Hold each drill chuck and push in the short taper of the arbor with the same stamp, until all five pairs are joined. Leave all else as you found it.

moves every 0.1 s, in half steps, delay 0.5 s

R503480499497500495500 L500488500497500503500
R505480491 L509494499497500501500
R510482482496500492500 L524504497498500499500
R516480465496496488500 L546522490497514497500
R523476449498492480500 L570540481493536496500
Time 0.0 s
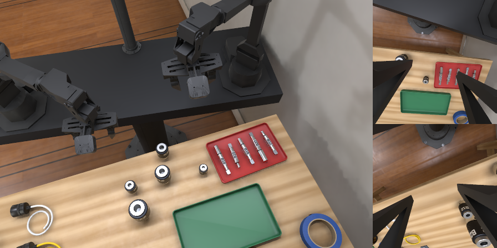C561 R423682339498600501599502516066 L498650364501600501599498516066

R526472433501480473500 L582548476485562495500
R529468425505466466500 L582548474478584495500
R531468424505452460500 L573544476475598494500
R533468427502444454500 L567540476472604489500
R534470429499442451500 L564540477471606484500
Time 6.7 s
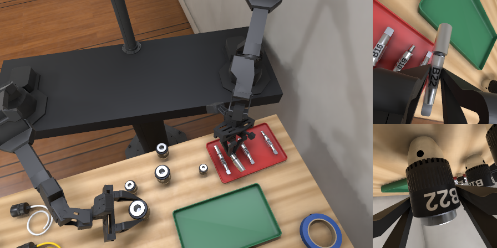C561 R459696287588542520479497598056 L524692329487585449428456446017

L358416419539456599500
L356412419543460600500
L354408418542468596500
L352406418538476590500
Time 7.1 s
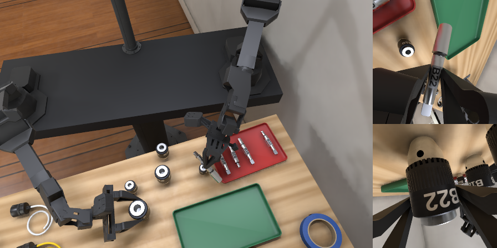C561 R459696287588542520479497598056 L504685317462579453479443421017

L353410422522490575500
L361420429506500557500
L390440445496504537500
L424456462
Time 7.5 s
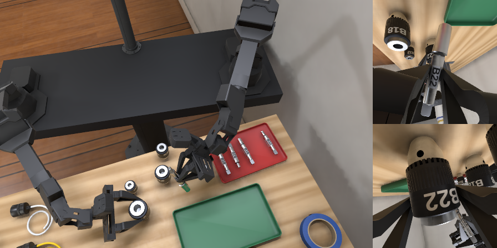C561 R459696287588542520479497598056 L483677305436564457527467410017

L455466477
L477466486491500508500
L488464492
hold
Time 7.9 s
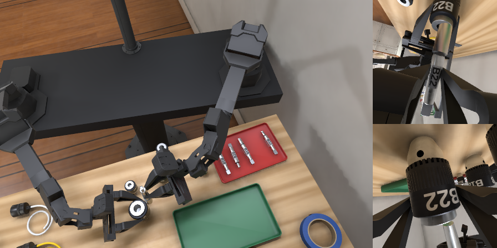C561 R459696287588542520479497598056 L462670292419543461541494409017

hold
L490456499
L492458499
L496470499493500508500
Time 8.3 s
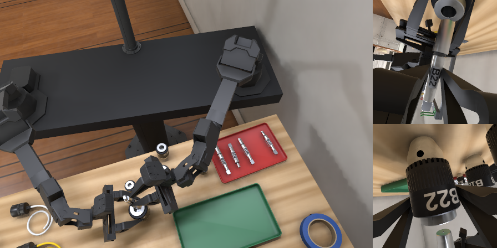C561 R459696287588542520479497598056 L456671289417540462540495408017

L500484500494498511500
L500494500496498513500
L499498502497498516500
L500492500
L501488496
L504486495
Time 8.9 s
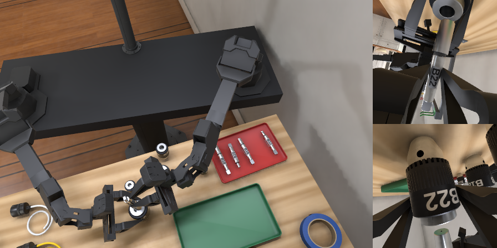C561 R459696287588542520479497598056 L455671289417539461540494409017

L504484495
L504486495
L504488495
L504492495
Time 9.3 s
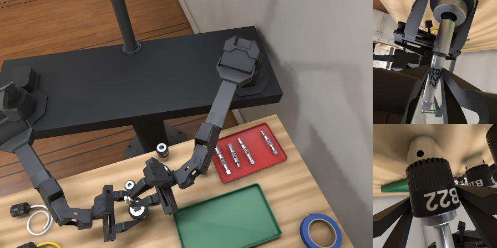C561 R459696287588542520479497598056 L455675289415534461540496408017

L504494495
L504490495
hold
hold
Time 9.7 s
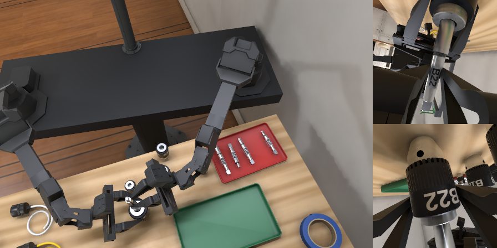C561 R459696287588542520479497598056 L455677289414534461540496409017

hold
R503458497 L504486495
R503462497496500494500 L504500495497498503500
R503472499495500496500 L501514496
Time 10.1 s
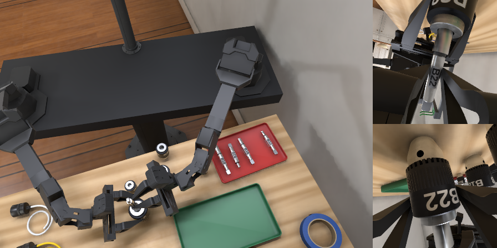C561 R459696287588542520479497598056 L455680289414534461540496409017

R502482501497500497500 L500524500500500500500
R502484501 L503542503503500497500
L508566509507500492500
L510594514513500487500
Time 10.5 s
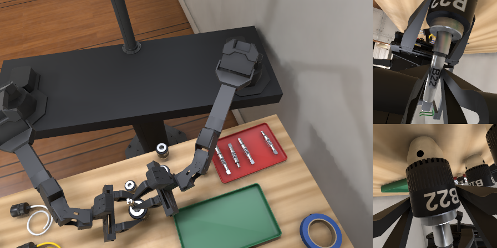C561 R459696287588542520479497598056 L455680289414533461540496409017

L515624520516502482500
L516632522519502481500
L514620521516502482500
L505558510509502490500
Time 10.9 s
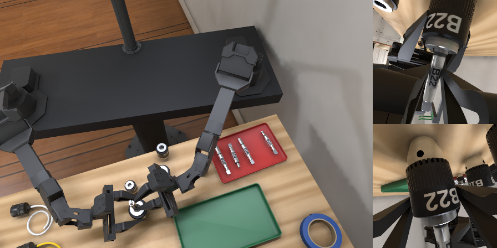C561 R459696287588542520479497598056 L455686289415535461540496409017

L497490501500500500500
L493440496492500506500
L492402493484500510500
L492394493484500511500
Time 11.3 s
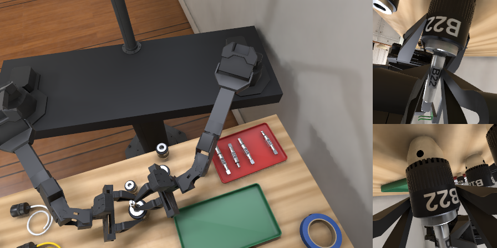C561 R459696287589542520479497598056 L455687289415534461541497409017

hold
L492394493
hold
R502482501 L492398493
R503470499495500496500 L494422494489500509500
